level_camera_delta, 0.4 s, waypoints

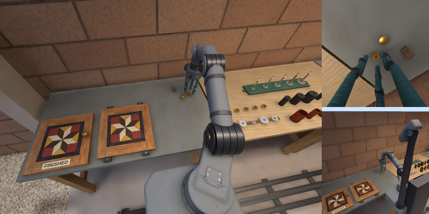R 203 727 714, -1 100 0, -99 0 -17, 46. Base. Head -10 52. Camera 768, 0 79 62, 100 0 0

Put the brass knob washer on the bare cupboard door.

R498527501500500500500 B500500500 E499500
